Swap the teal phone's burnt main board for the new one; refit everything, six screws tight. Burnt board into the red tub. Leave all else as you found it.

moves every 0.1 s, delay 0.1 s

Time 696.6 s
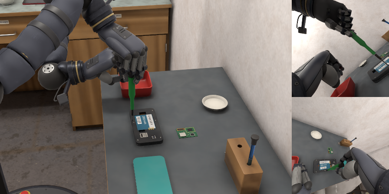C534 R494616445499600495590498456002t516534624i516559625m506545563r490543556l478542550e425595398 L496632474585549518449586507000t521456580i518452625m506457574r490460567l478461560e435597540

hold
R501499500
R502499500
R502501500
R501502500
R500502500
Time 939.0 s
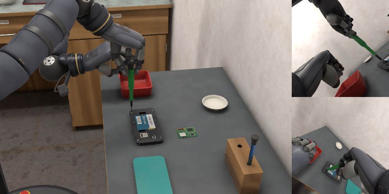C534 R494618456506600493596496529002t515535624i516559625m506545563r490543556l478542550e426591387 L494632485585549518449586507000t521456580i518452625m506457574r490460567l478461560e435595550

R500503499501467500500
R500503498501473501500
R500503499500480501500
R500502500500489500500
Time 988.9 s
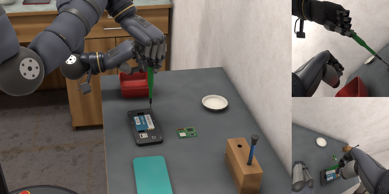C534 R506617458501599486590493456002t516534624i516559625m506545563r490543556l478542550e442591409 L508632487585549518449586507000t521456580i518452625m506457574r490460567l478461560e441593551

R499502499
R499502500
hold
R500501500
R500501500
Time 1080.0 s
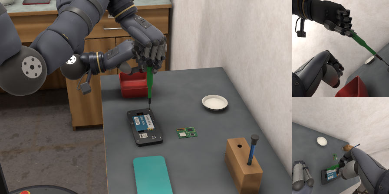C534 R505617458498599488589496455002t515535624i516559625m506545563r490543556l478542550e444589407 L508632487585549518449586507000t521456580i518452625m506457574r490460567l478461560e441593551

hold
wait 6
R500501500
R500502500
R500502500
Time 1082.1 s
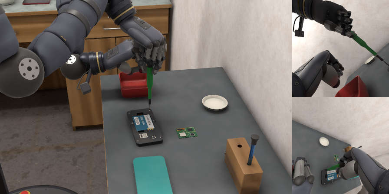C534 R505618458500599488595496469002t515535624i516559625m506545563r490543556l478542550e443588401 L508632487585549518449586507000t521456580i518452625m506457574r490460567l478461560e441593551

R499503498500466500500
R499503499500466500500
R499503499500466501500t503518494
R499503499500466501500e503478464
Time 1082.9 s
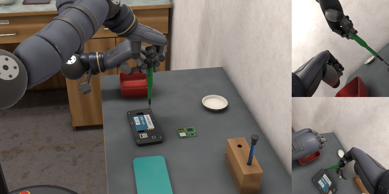C534 R506618458510599492582496557002t515535624i516559625m506545563r490543556l478542550e445575376 L508632487585549518449586507000t521456580i518452625m506457574r490460567l478461560e441593550

R500503499500489501500
hold
hold
hold
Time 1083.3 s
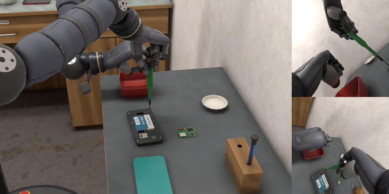C534 R506618458511599495570496571002t515535624i516559625m506545563r490543556l478542550e446571372 L508632487585549518449586507000t521456580i518452625m506457574r490460567l478461560e441593550

R500503499500493500500
R500503499500485500500
R500503499500476501500
R500503499500469501500
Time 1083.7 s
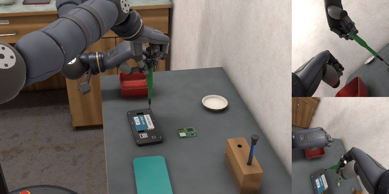C534 R505618458512599497559496580002t515535624i516559625m506545563r490543556l478542550e449566369 L508632487585549518449586507000t521456580i518452625m506457574r490460567l478461560e441593550

R500503498500467500500
R500503498500466500500
R501503498499466500500
R501503499500466501500
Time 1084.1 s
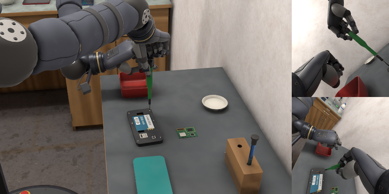C534 R505618458512599502515496599002t515535624i516559625m506545563r490543556l478542550e456557368 L508632487585549518449586507000t521456580i518452625m506457574r490460567l478461560e441593550

R500503500500466501500
R501503500500467500500
R501503500500472500500
R500503499500480501500
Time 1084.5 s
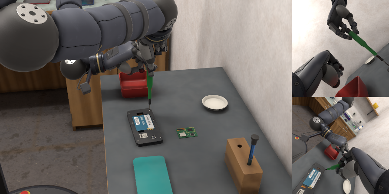C534 R506618458511599507473497596002t515535624i516559625m506545563r490543556l478542550e461556373 L508632487585549518449586507000t521456580i518452625m506457574r490460567l478461560e441593550

R499503499500489501500
hold
R500503499500499500500
hold
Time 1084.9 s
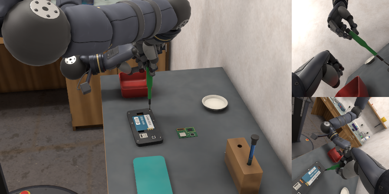C534 R505618458508599509455496589002t515535624i516559625m506545563r490543556l478542550e464557377 L508632487585549518449586507000t521456580i518452625m506457574r490460567l478461560e441593550

hold
R501503500499493500500
R501503500499485500500
R500503500500476500500
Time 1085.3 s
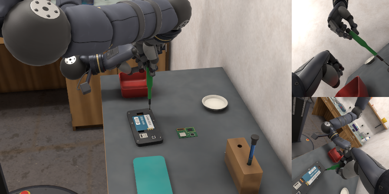C534 R506618458508599509449496586002t515535624i516559625m506545563r490543556l478542550e466556379 L508632486585549518449586507000t521456580i518452625m506457574r490460567l478461560e441593550

R500503500500469500500
R501503500500466500500e519494530
R501503500499466500500
R501503500499466500500
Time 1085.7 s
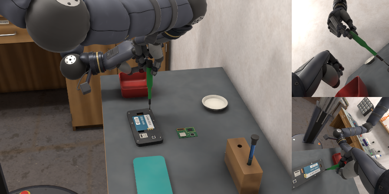C534 R506618458504599512421496561002t515535624i516559625m506545563r490543556l478542550e471555387 L508632487585549518449586507000t521456580i518452625m506457574r490460567l478461560e441593550

R500503499499466500500
R500503499499466500500
R500503500499466500500
R501503500500472500500e509492526
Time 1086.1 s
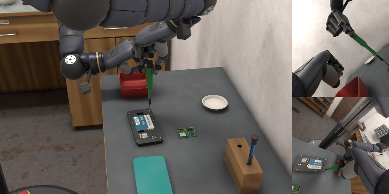C534 R505618458498599512401496516002t515535624i516559625m506545563r490543556l478542550e477553400 L508632487585549518449586507000t521456580i518452625m506457574r490460567l478461560e441593551

R501503500500480500500
R501503499499489500500
R500503499
hold
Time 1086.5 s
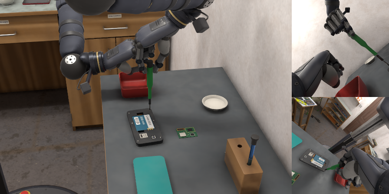C534 R506618458495599511401496485002t515535624i516559625m506545563r490543556l478542550e480550408 L508632487585549518449586507000t521456580i518452625m506457574r490460567l478461560e441593550

hold
R500501500
R500500500
R500498500
R500496500500502500500
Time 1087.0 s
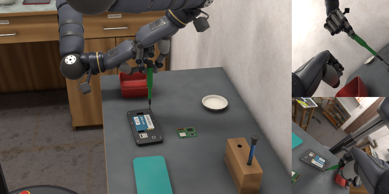C534 R506618458495599510401496485002t515535624i516559625m506545563r490543556l478542550e480550408 L508632487585549518449586507000t521456580i518452625m506457574r490460567l478461560e441593550

R500496500500511501500
R500498500500524501500
R499501499500539500500
R499500499500550500500e483510453
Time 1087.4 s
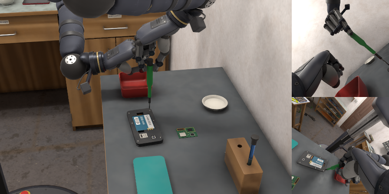C534 R506617458497599511401496510003t516534624i516559625m506545563r490543556l478542550e477552400 L508632487585549518449586507000t521456580i518452625m506457574r490460567l478461560e441593550

R499500498501555500500
R499499499501556500500
R499499500500557500500e469506450
R499500501500556499500
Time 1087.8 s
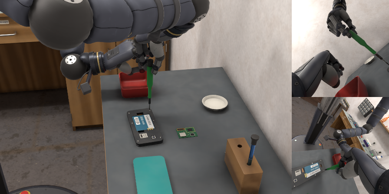C534 R506617458505599510431496572003t516534624i516559625m506545563r490543556l478542550e469556384 L508632486585549518449586507000t521456580i518452625m506457574r490460567l478461560e441593551

R498500501500551499500
R498500501501546499500
R499499501501543499500e474515485
R498500501501541500500
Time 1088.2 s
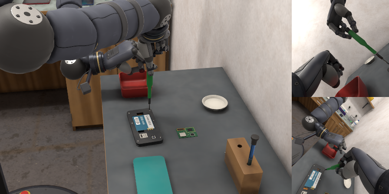C534 R506617458511599503499497600002t516535624i516559625m506545563r490543556l478542550e458556369 L508632487585549518449586507000t521456580i518452625m506457574r490460567l478461560e441593551

R499500501501541500500e477527501
R500500502500543499500
R500500502500548500500
R501499502500552500500
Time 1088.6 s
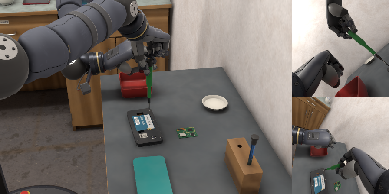C534 R505617458511599497557496582002t516535624i516559625m506545563r490543556l478542550e448567369 L508632486585549518449586507000t521456580i518452625m506457574r490460567l478461560e441593551

R501500501499555499500
R500500501499557499500
R500500501499557500500e498529561
R500500501499552501500
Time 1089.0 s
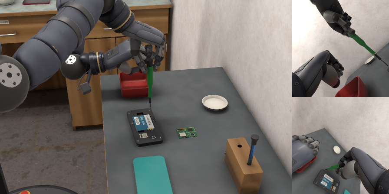C534 R505617458506599490600495507002t516535624i516559625m506545563r490543556l478542550e442586393 L508632487585549518449586507000t521456580i518452625m506457574r490460567l478461560e441593551

R500500501499541501500
R499501501498527501500
R499501500498512500500
R499501500499503500500
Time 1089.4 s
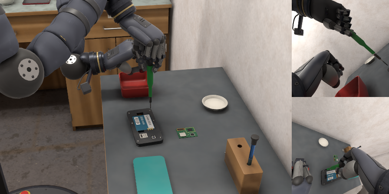C534 R505617458499599489591496458002t516535624i516559625m506545563r490543556l478542550e443590406 L508632487585549518449586507000t521456580i518452625m506457574r490460567l478461560e441593551

hold
R500501500
hold
hold
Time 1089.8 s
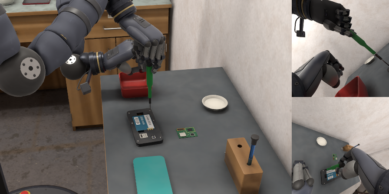C534 R505617458499599488589495455002t516535624i516559625m506545563r490543556l478542550e443590407 L508632486585549518449586507000t521456580i518452625m506457574r490460567l478461560e441593551

hold
hold
hold
hold
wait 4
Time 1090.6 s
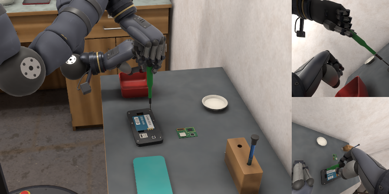C534 R505617458499599488589495456002t516535624i516559625m506545563r490543556l478542550e443590407 L508632487585549518449586507000t521456580i518452625m506457574r490460567l478461560e441593551

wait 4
R499499501
R498499501
R498500501
R499502500
R500502500
